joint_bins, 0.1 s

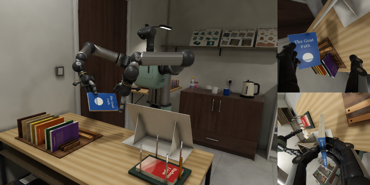R joints 117 36 -125 94 -27 43 -93, 575 -44 304, -9 68 -73, -16 -73 -66, 8, tips 0 -14 144, 23 12 147, 0 12 146, -23 11 147. L joints 109 46 -107 90 -65 44 20, 553 166 294, -16 -58 -80, 48 67 -57, 126, tips 0 81 142, 23 -79 144, 0 -80 144, -23 -79 144. Torso joints 771. Base. Camera 1349 1002 592, -74 -64 -21, -66 75 4

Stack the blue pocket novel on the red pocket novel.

129 127 127 127 127 129 126 0 128 128 128 128 128 128 128 128 128 128 128 128 120 129 138 137 139 122 151 255 128 128 128 128 128 128 128 128 128 128 128 128 128 128 128 128
